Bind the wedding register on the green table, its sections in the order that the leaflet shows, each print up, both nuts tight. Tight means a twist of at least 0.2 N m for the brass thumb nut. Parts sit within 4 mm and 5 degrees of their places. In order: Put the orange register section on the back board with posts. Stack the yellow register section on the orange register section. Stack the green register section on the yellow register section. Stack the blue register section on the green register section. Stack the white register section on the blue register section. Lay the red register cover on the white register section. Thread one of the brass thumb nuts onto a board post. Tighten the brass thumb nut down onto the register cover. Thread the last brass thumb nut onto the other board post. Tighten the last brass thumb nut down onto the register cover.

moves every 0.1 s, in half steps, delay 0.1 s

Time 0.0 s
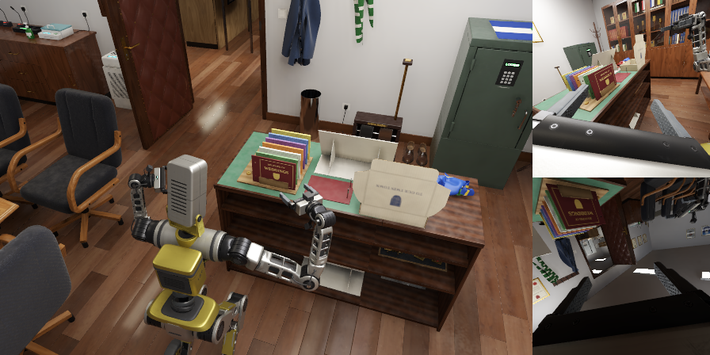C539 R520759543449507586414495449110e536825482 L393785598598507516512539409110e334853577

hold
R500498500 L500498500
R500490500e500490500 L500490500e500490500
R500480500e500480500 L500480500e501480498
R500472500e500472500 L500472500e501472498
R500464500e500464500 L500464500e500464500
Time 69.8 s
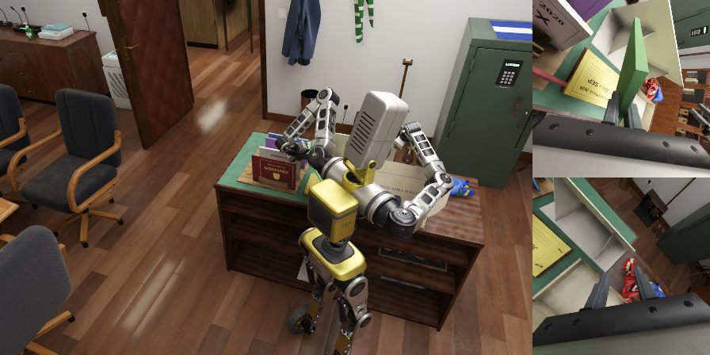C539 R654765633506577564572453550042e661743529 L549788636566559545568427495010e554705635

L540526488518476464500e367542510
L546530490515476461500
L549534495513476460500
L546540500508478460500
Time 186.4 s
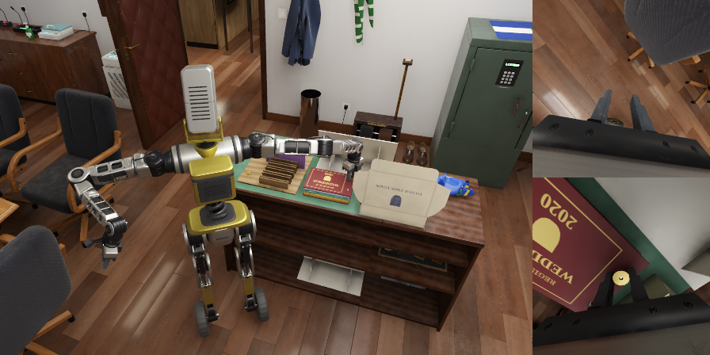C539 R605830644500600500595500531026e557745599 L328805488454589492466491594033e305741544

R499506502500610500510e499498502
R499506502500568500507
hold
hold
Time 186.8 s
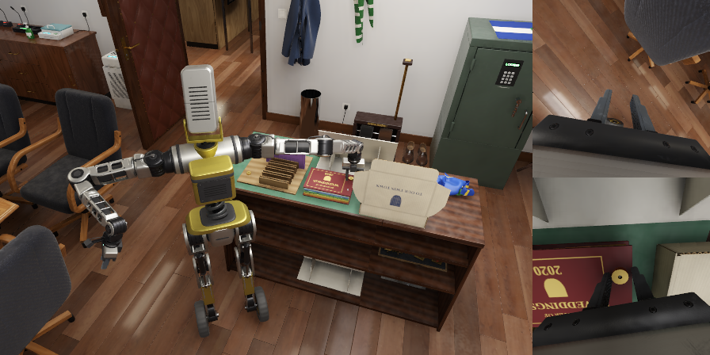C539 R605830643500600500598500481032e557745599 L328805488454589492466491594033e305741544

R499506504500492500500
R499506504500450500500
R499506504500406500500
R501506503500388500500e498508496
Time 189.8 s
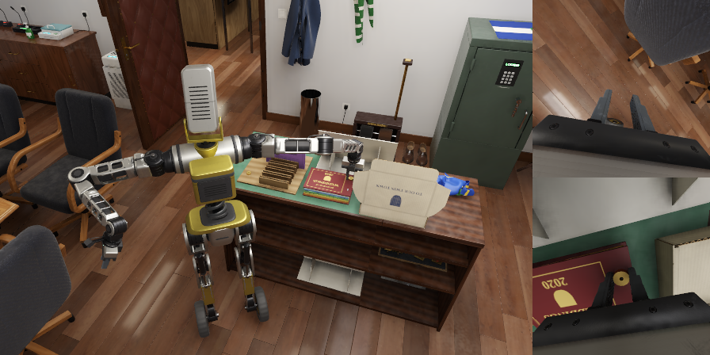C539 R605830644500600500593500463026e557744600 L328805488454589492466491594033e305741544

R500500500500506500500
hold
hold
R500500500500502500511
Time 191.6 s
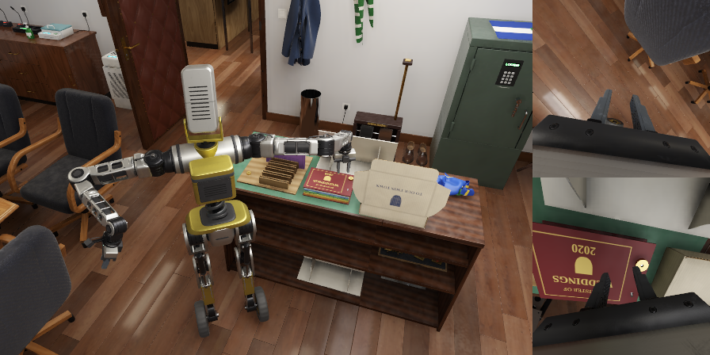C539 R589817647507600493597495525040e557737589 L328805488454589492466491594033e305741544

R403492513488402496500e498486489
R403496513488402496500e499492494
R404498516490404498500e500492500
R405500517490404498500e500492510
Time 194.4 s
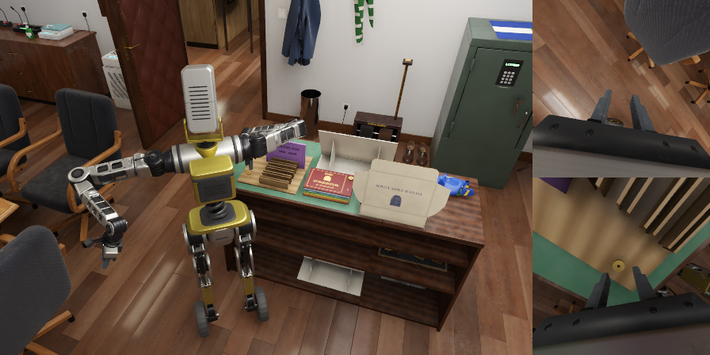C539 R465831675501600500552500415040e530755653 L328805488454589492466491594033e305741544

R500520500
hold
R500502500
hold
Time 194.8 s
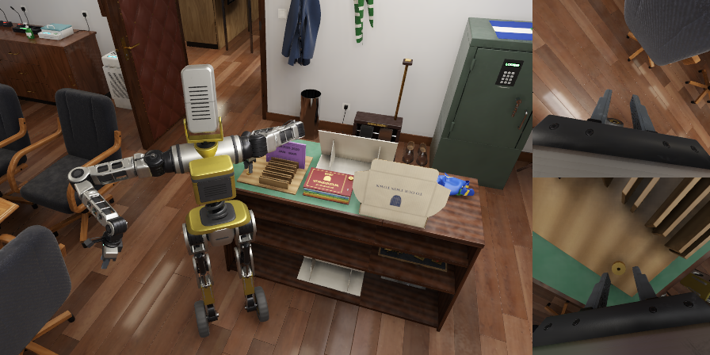C539 R465835675500600500554500416040e529756653 L328805488454589492466491594033e305741544

hold
R501508503
R502518504
R502526504501502498500
R501530503
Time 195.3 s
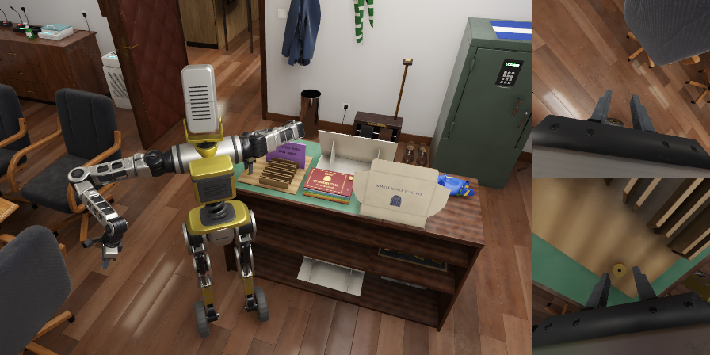C539 R465837675500600500553500415040e529757654 L328805488454589492466491594033e305741544

R499526502
R500516500
R500508500
hold
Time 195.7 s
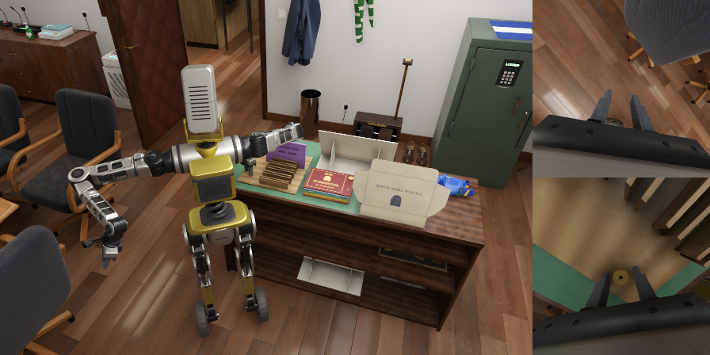C539 R465842676501600500553500415040e528759654 L328805488454589492466491594033e305741544

hold
hold
R501500498500500500460
hold
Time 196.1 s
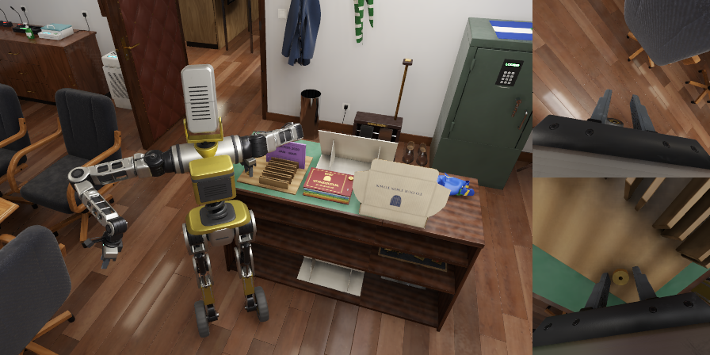C539 R465842676501600500553500415027e528759654 L328805488454589492466491594033e305741544

R500500500
hold
R500496500
R500490500
R500478500
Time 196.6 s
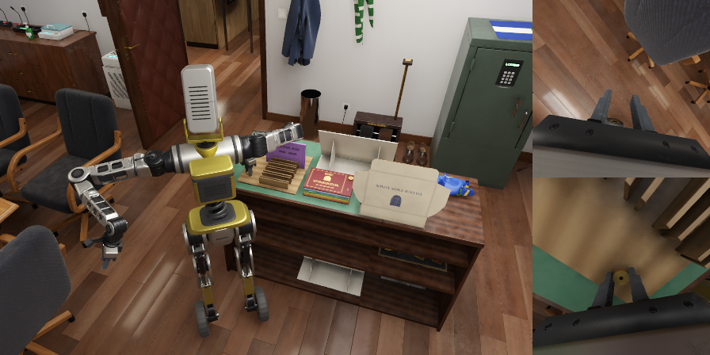C539 R465842676501600500553500415026e528759654 L328805488454589492466491594033e305741544

R500464500
R506450499
R518444495e525466488
R541448490498500499500
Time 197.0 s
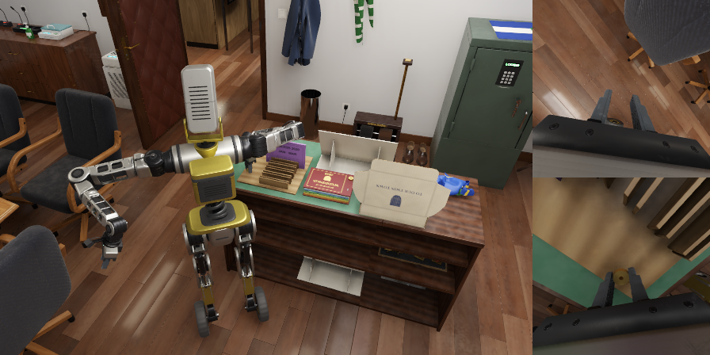C539 R467831675500600501553500415026e531754652 L328805488454589492466491594033e305741544

R567456483496500499500
R589464477496500499500
R603472471497500498500
R609478469497500498500
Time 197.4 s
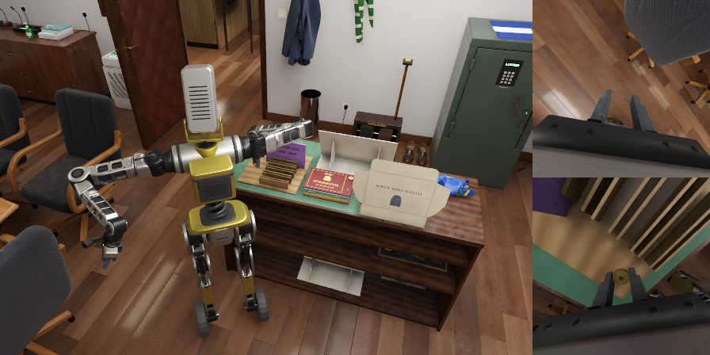C539 R482824671501600498553498415026e545747638 L328805488454589492466491594033e305741544

R612480468497500498500
R613480466497500498500
R612482465496500499500
R612484465
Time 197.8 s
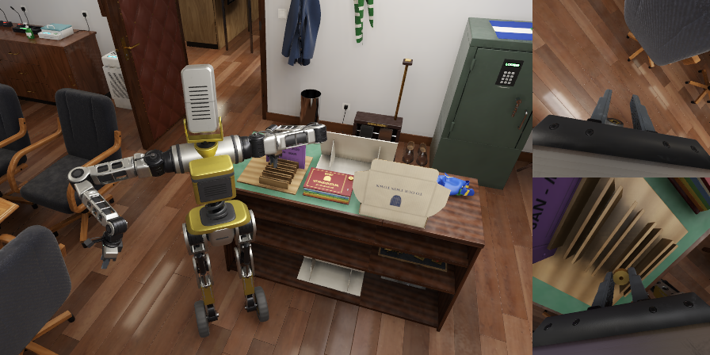C539 R510819662502600496553496415026e555739614 L328805488454589492466491594033e305741544

R612486465e515478401
R611488463498502499500e507482405
R611490460e500480415
R609492459e496480422
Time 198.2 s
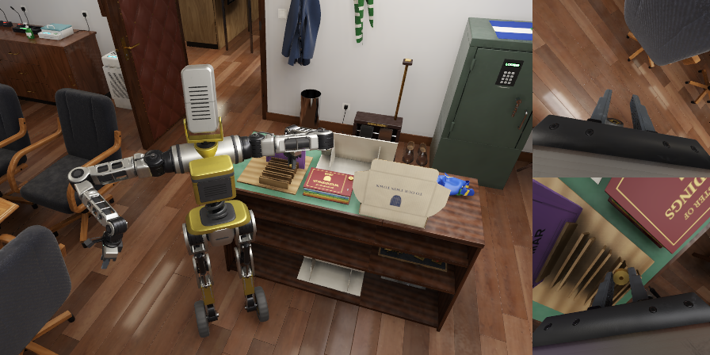C539 R535816654502600495552495415026e557734593 L328805488454589492466491594033e305741544

R609494459500500500500e492484431
R610498457502500501500e489488442
R610500457e490492452
R608504456502500501500e492500463
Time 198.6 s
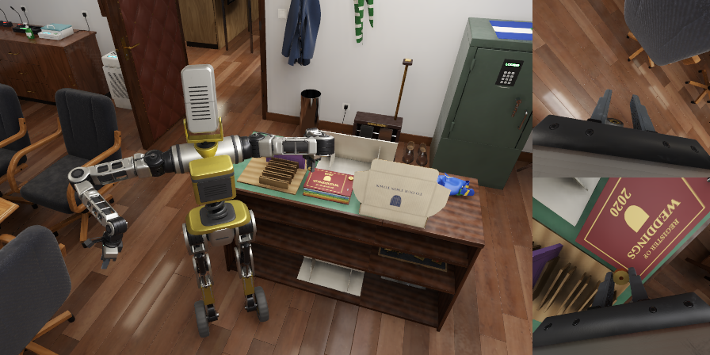C539 R557815645501600496552496414026e555732580 L328805488454589492466491594033e305741544

R607506455503502499500
R608508453503502499500
R608508453503500499500
R602512454e501522496
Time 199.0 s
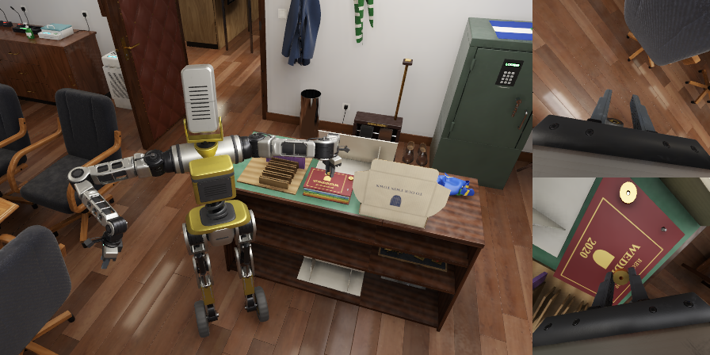C539 R584817634500600498551499414026e554733576 L328805488454589492466491594033e305741544

R593516457504500498500
R574520466
R549524478
R527522489
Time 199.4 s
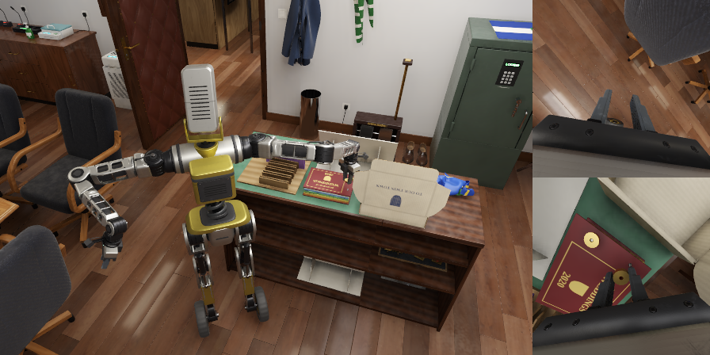C539 R599820626500600500551500414026e555738577 L328805488454589492466491594033e305741544

R511516495
R503510499
hold
hold
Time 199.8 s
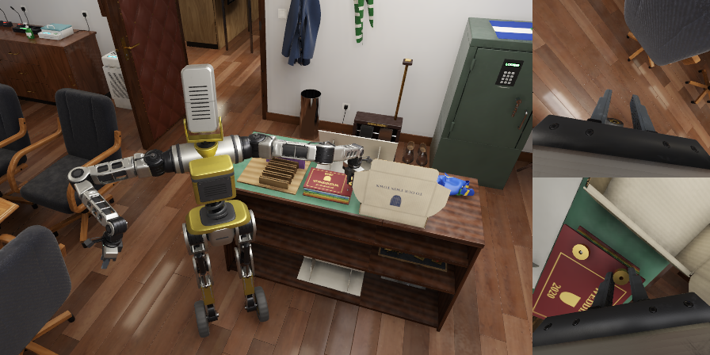C539 R602824625500600500551500414026e555739579 L328805488454589492466491594033e305741544

R499500502502500501500
hold
hold
R495500497
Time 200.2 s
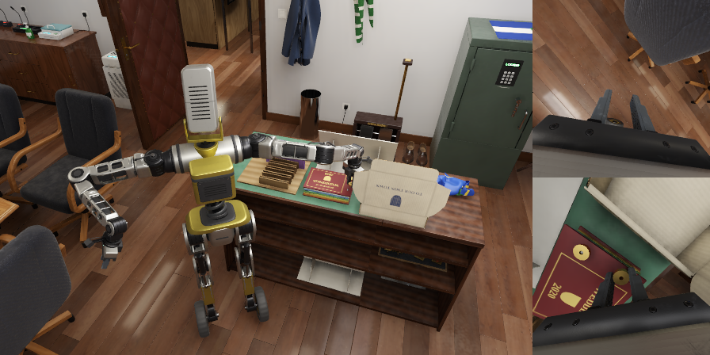C539 R601824625500600501551500414026e555740578 L328805488454589492466491594033e305741544

R490502493
R487502491
R484504489
R485506490
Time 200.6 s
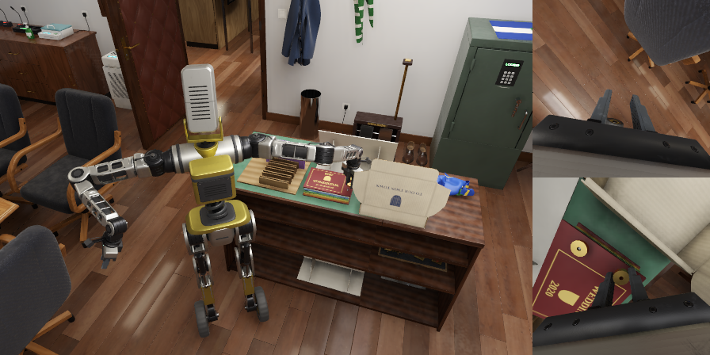C539 R599825623500600500551500414026e554739576 L328805488454589492466491594033e305741544

R489508495
R494506498
R498504499
R501506498
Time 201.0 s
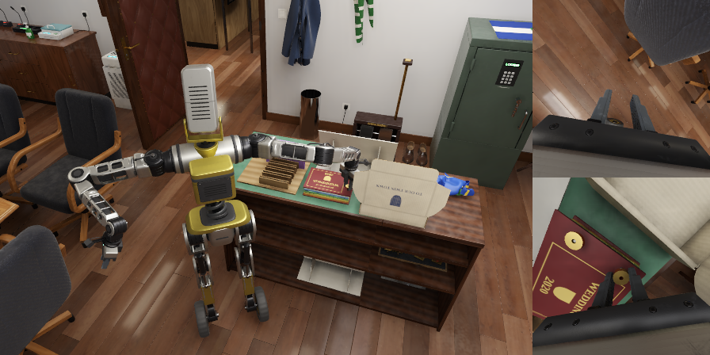C539 R597826623500600501551500414026e554738575 L328805488454589492466491594033e305741544

R500508500
R499508502
R500508500500508500500
R500508500500548500500e501502503
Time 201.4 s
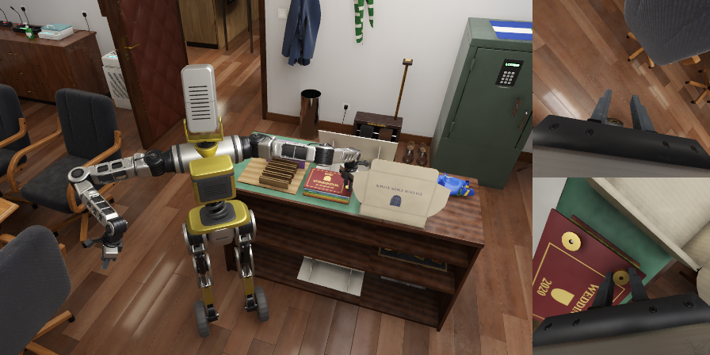C539 R597827623500600501550500413026e554739575 L328805488454589492466491594033e305741544

R500506500500590500500e502502504
R498504499497608501500
R500504500500612500500
R500504500500614500500e503492509
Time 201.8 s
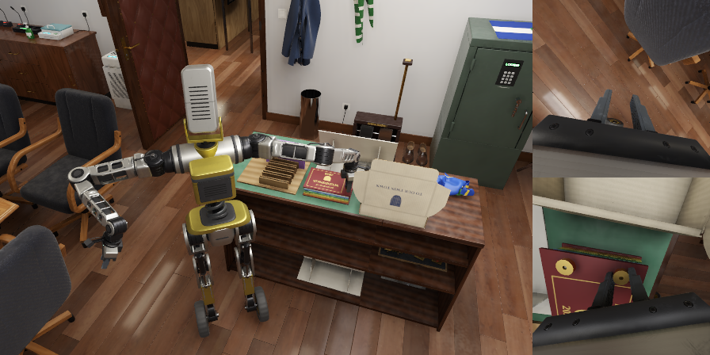C539 R597828623501600500485500401026e554738577 L328805488454589492466491594033e305741544

R498504499499614502500
R498504499500614500500
R498504499500614500500e502490508
R498504499499612502500
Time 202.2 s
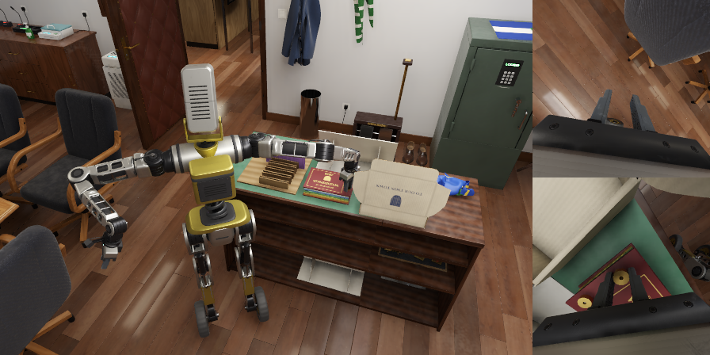C539 R597829623501600500409500457026e555735579 L328805488454589492466491594033e305741543

R498504499499612502500e502492511
R498504499500614500500
R498504499500614500500
R498504499499614502500e502494511
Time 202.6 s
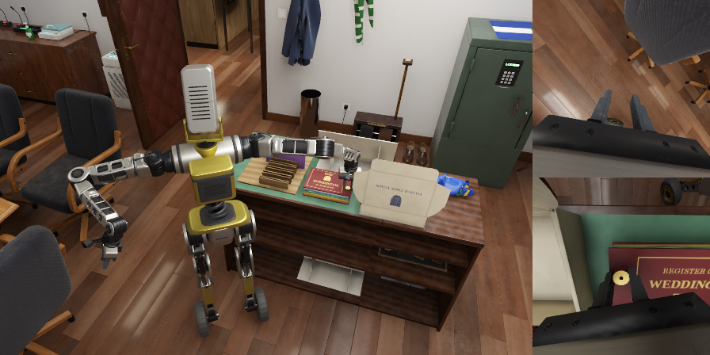C539 R597829623500600500409500541026e555732581 L328805488454589492466491594033e305741544

R498504499499612502500
R498504499500612500500
R498504499500614500500
R498504499500614500500e501488516
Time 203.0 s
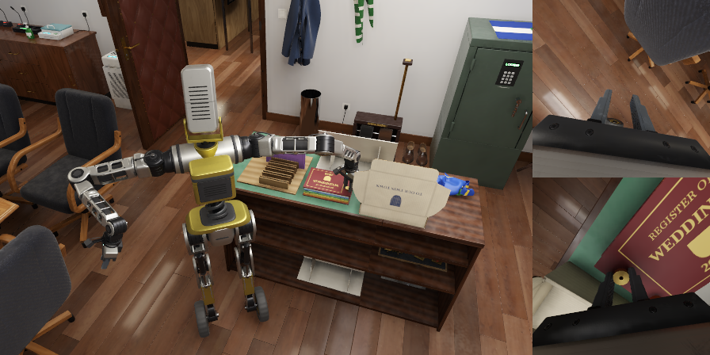C539 R597829623500600500462500593026e555729584 L328805488454589492466491594033e305741544

R498504499502614501500
R497504501502612501500
R497504501499604502500e500490514
R497504501499566502500
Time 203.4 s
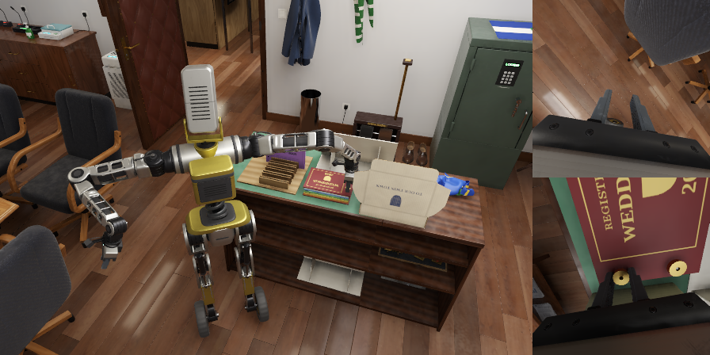C539 R597829623500600500546500589026e555727587 L328805488454589492466491594033e305741544

hold
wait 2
R500500500500500500500
hold
hold
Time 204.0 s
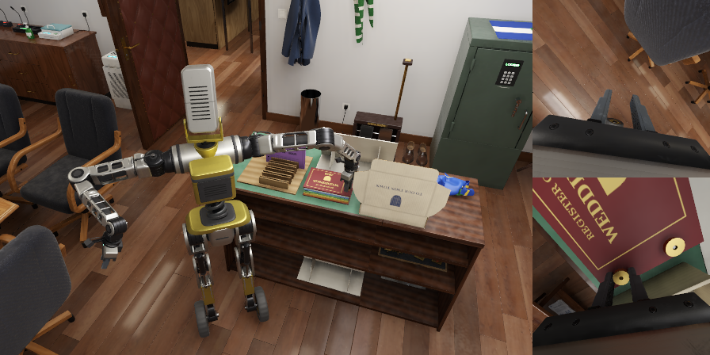C539 R597829623500600500562500578026e555726588 L328805488454589492466491594033e305741544

hold
R500500500500500500510
R500500500500500500507
hold
hold
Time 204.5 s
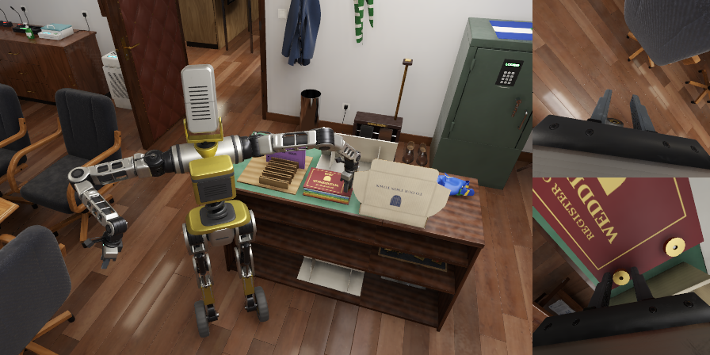C539 R597829623500600500562500578033e555726588 L328805488454589492466491594033e305741544

R500500500500482500500
R500502500500440500500
R498502499500408500500
R499502497500396500500e499516480
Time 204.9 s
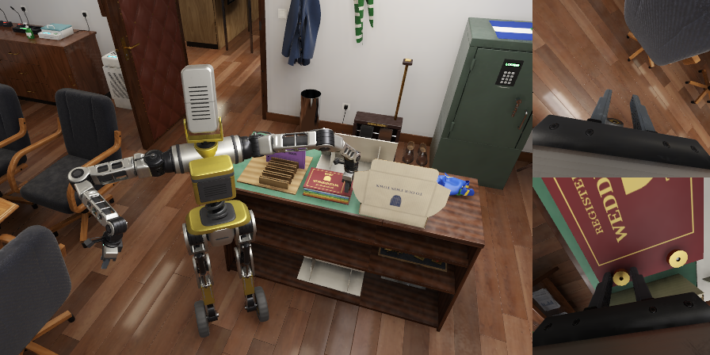C539 R597829623500600500527500596033e555727586 L328805488454589492466491594033e305741544

R499500497500394500500
R501498498500396500500
R500498500500396500500e500516486
R502500501500394500500
